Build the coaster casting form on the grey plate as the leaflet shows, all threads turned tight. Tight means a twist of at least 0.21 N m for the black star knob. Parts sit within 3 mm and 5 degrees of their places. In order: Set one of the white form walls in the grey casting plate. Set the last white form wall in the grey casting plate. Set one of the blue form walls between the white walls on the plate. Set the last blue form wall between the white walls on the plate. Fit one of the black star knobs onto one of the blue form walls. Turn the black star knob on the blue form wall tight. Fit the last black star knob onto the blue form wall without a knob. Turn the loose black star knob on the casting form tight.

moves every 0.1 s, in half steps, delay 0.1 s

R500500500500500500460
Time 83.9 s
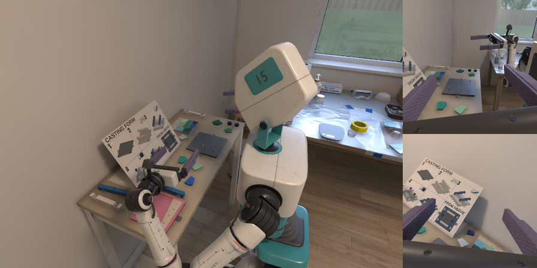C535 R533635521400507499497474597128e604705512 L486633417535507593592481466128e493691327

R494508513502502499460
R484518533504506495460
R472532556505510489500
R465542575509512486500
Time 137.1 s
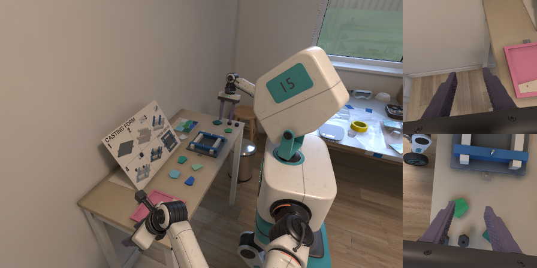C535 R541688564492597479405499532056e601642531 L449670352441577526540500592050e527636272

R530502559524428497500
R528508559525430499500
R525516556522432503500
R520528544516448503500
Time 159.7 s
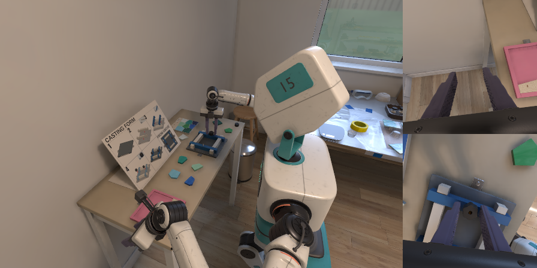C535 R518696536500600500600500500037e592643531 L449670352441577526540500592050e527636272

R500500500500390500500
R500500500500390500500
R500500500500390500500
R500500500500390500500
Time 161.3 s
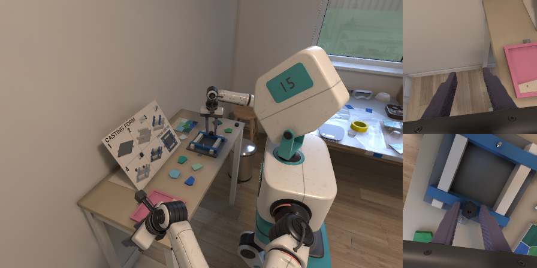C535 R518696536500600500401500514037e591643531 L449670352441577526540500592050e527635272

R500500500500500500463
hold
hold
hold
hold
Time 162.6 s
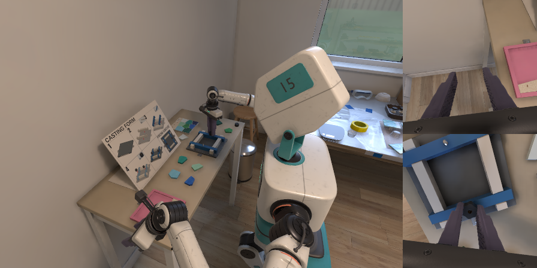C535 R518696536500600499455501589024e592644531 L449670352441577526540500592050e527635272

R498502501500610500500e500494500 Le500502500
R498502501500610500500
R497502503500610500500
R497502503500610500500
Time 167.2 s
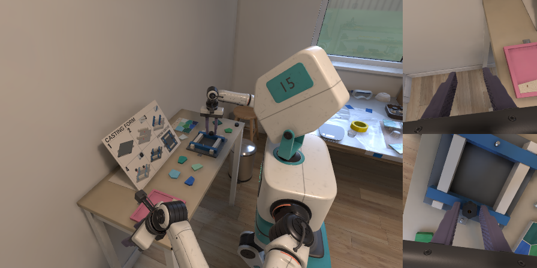C535 R518697536500600500401500514037e592644531 L449670352441577526540500592050e527635272

R500500500500500500463
hold
hold
hold
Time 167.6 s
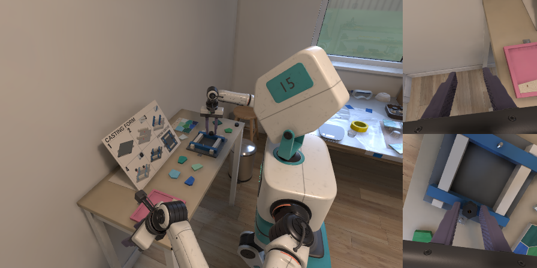C535 R518697536500600500401500514029e592644531 L449670352441577526540500592050e527635272

hold
hold
R498500499500508500500
R498500499500546500500
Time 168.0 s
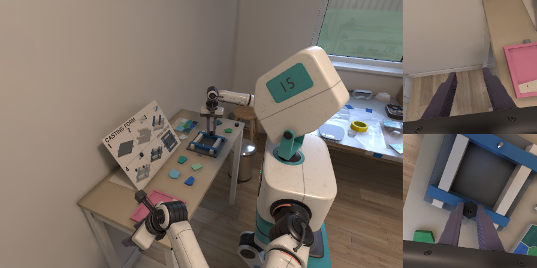C535 R518697536500600500401500516024e591644531 L449670352441577526540500592050e527635272

R498500499500588500500
R498500499500606500500
R498500501500610500500e500494500 Le500502500
R498500501500610500500
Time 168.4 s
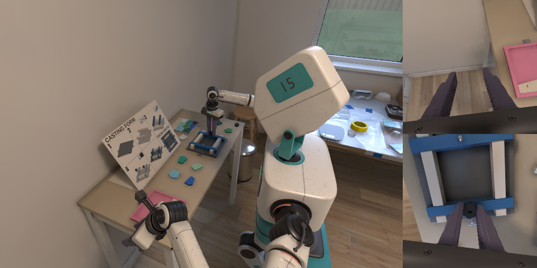C535 R518697536500600500437500578024e592643531 L449670352441577526540500592050e527635272

R498500501500610500500
R498500501500610500500
R498500501500612500500
R497500503500612500500
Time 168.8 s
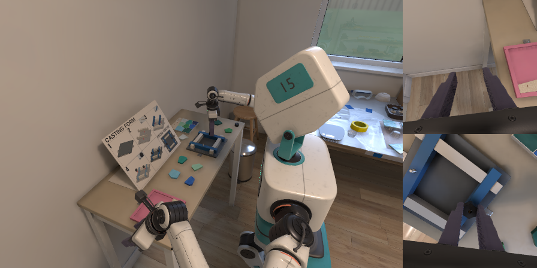C535 R518697536500600500515500599024e592644531 L449670352441577526540500592050e527635272

R497500503500610500500
R497500503502610501500
R497500503502612501500
R497500503502612501500e499496502
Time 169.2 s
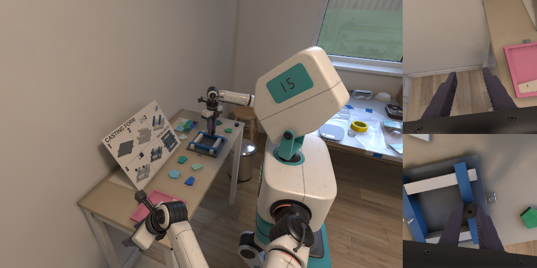C535 R518697536500600500583500555024e592644531 L449670352441577526540500592050e527635272

R497500503502612501500
R499500504502612501500
R499500504500610500500
R499500504500610500500
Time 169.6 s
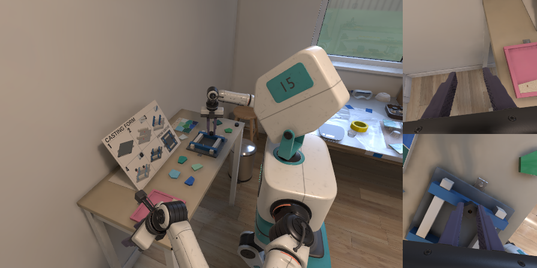C535 R518697536500600500597500475024e592644531 L449670352441577526540500592050e527635272

R499500504501612498500
R499500504501612498500e499496502
R501500504501604498513
R501500504501566498500
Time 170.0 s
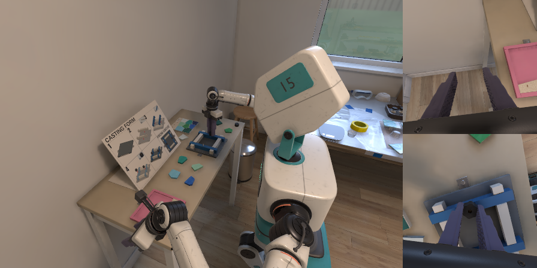C535 R518697536500600500548500412024e592644531 L449670352441577526540500592050e527635272

R501500504501526498500
hold
R500500500500502500500
hold
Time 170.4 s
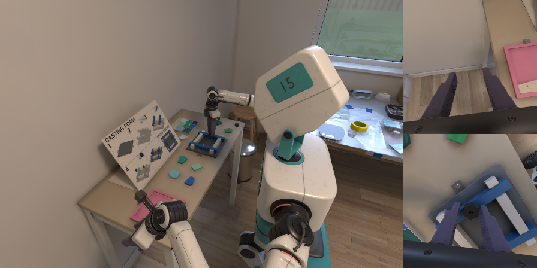C535 R518697536500600500538500407037e591644531 L449670352441577526540500592050e527635272

hold
hold
hold
R500500500500454500500
R500500500500406500500
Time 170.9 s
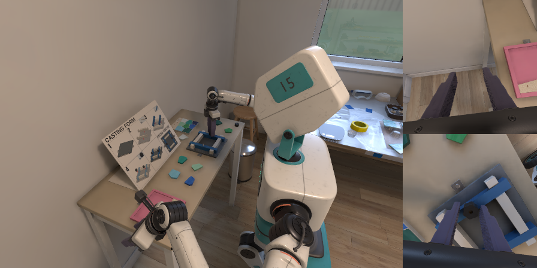C535 R518697536500600500550500413037e592644531 L449670352441577526540500592050e527635272

R500500500500390500500
R500500500500390500500
R500500500500390500500
R500500500500390500500e500494500 Le499500502
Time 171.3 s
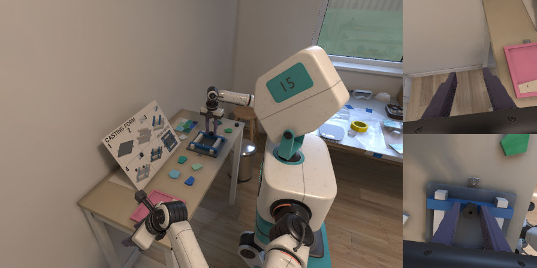C535 R518697536500600500598500479037e591644531 L449670352441577526540500592050e527635272

R500500500500390500500
R500500500500390500500
R500500500500390500500
R500500500500388500500
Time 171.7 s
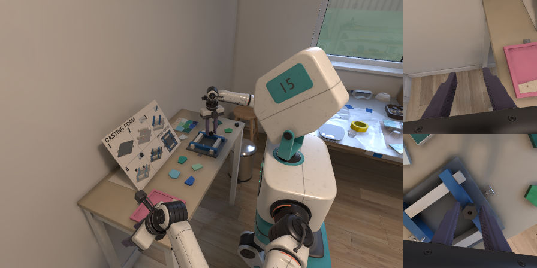C535 R518697536500600500581500558037e591644531 L449670352441577526540500592050e527635272

R500500500500388500500
R500500500500390500500
R500500500500390500500
R500500500500390500500e503496503
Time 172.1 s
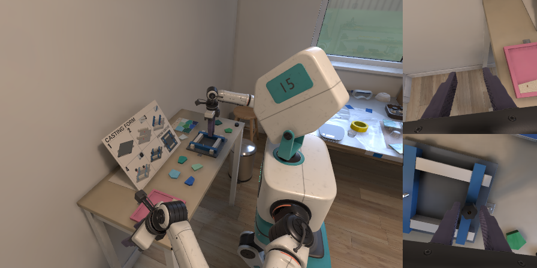C535 R518697536500600500511500599037e591644531 L449670352441577526540500592050e527635272

R500500500500390500500
R500500500500390500500
R500500500498390499500
R500500500498390499500
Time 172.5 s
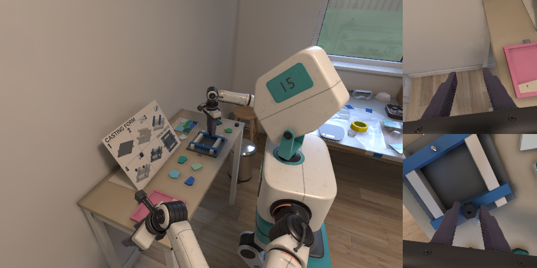C535 R518697536500600500434500575037e591644531 L449670352441577526540500592050e527635272

R500500500500390500500
R500500500500396500500
R500500500500436500500
R500500500500478500500
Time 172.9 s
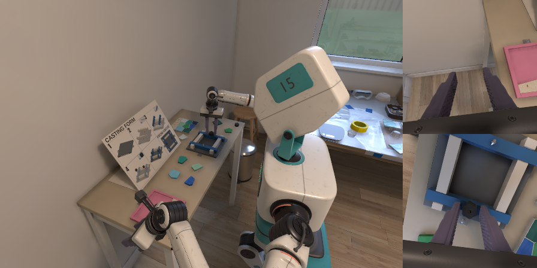C535 R518697536500600500401500515037e591644531 L449670352441577526540500592050e527635272

hold
R500500500500500500463
hold
hold
hold
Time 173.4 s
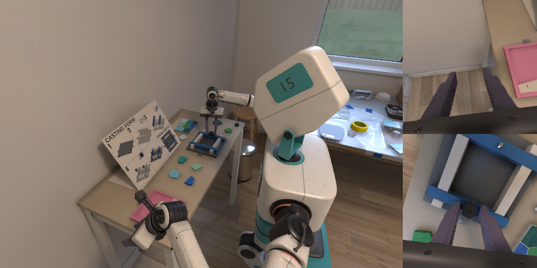C535 R518697536500600500401501513025e591644531 L449670352441577526540500592050e527635272

hold
hold
R499500502500508500500
R499500502500546500500e502492501 Le500502500
R500500500500588500500
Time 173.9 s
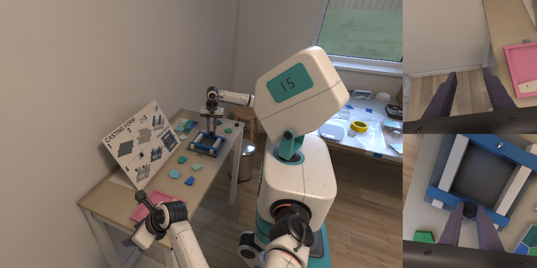C535 R518697536500600500402500520024e591643531 L449670352441577526540500592050e527635272

R498500501500606500500
R498500501500610500500
R498500501500610500500
R498500501502610501500
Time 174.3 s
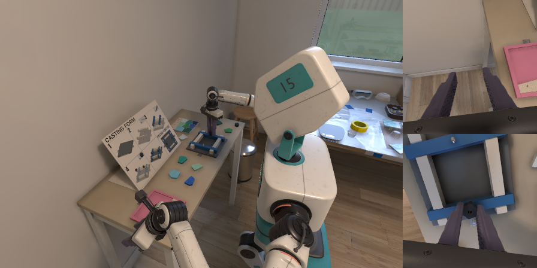C535 R518697536500600499445501584024e591644531 L449670352441577526540500592050e527635272

R498500501502610501500
R498500501502610501500
R497500503502610501500
R497500503502610501500e499494502
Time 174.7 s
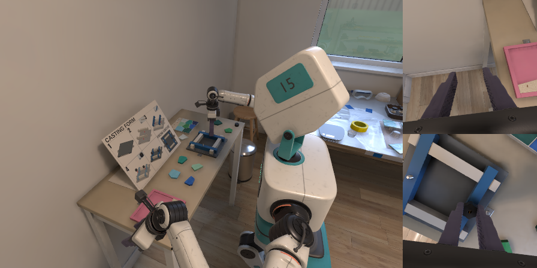C535 R518697536500600499525501597024e592644531 L449670352441577526540500592050e527635272

R497500503502610501500 Le498506501
R497500503502610499500
R497500503502610499500
R499500504502610499500e498496501
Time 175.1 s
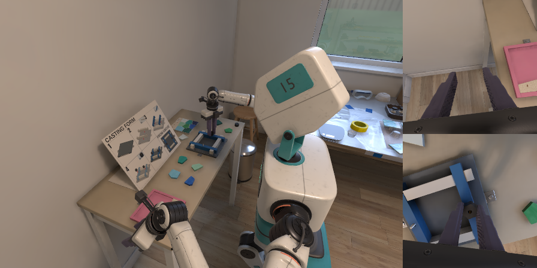C535 R518697536500600499588501547024e592644531 L449670352441577526540500592050e526636272

R499500504501610498500
R499500504501610498500
R499500504501610498500
R499500504501602498500
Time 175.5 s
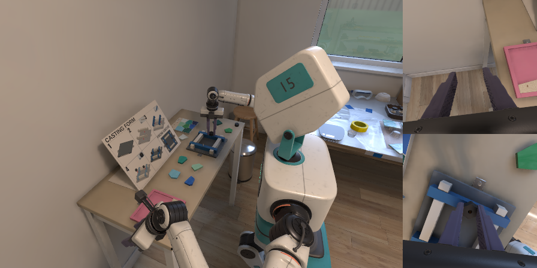C535 R518697536499600500594501467024e592644531 L449670352441577526540500592050e527636272

R499500504501564498500
hold
R499500504500508500500
hold
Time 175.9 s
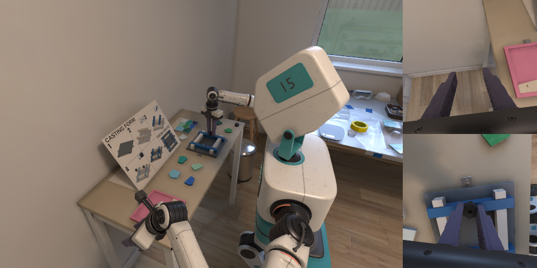C535 R518697536500600500576500435024e591644531 L449670352441577526540500592050e527636272

R500500500500500500500
hold
hold
hold
R500500500500500500524
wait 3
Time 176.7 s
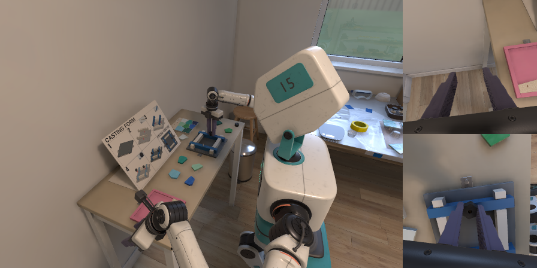C535 R518697536500600500576500435041e591644531 L449670352441577526540500592050e527636272

R500498500500500500508
R501480504500498500500
R501458509500490500500
R506458514500462500500
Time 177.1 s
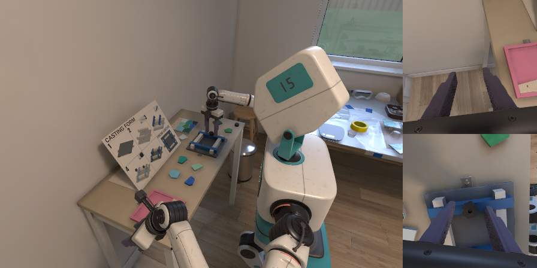C535 R518694537500600500577500436056e591643531 L449670352441577526540500592050e527636272

R510470522500432500500
R512486529500418500500
R512496529500414500500
R512500529500412500500
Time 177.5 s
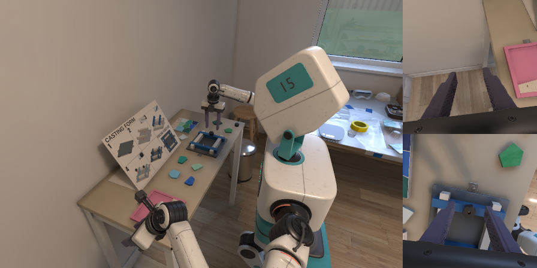C535 R520688542500600500598500482056e592642531 L449670352441577526540500592050e527636272

R512500529502412501500
R513500527502412501500
R513500527500412500500
R512500529500412500500
